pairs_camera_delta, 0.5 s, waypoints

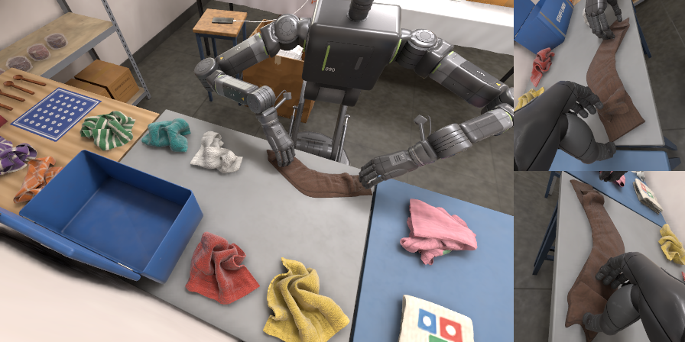R 91 -63 890, 0 54 84, 63 66 -42, 56, tips 15 12 124, 21 83 125, 4 83 125, -13 83 121, -27 84 109. L 381 20 775, 0 55 84, 100 -1 0, 55, tips 14 -12 125, 21 -82 125, 4 -82 126, -13 -82 122, -28 -85 109. Base. Camera 1514, 0 -54 -84

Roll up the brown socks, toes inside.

R: position x=+0 y=+3 z=+6 grip=-1 thumb thumb_x=+0 thumb_y=+0 thumb_z=+0 index index_x=-1 index_y=+0 index_z=+0 middle middle_x=+1 middle_y=-1 middle_z=+1 ring ring_x=+0 ring_y=+0 ring_z=+0 little little_x=+0 little_y=+0 little_z=+0 | L: position x=+0 y=+0 z=+0 thumb thumb_x=+0 thumb_y=+0 thumb_z=+0 index index_x=+0 index_y=+0 index_z=+0 middle middle_x=+0 middle_y=+0 middle_z=+0 ring ring_x=+0 ring_y=-1 ring_z=+0 little little_x=+0 little_y=+0 little_z=+0 | base forward=+0 left=+0 turn_left=+0.0
